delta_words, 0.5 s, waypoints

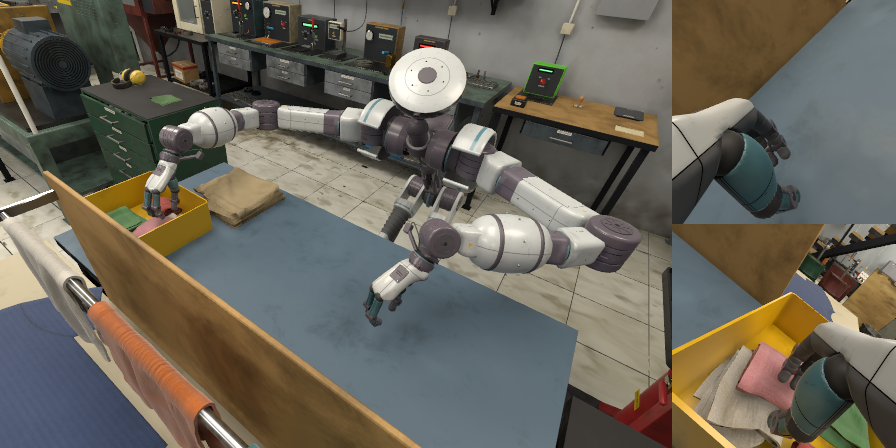R -559 743 1006, -3 100 -7, -42 -7 -91, 42, tips 22 27 153, 30 89 155, 6 88 155. L 168 747 599, 0 100 1, 84 0 55, 39, tips 22 -28 153, 30 -88 155, 5 -88 155. Base. Camera 825, 3 61 79, 100 -5 0

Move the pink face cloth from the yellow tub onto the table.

R left 25 up 18 near 46 tipaway 9 cw 3 tipright 4 close 8t500505500i500496500m500496500 L near 1t499499500 B500500500
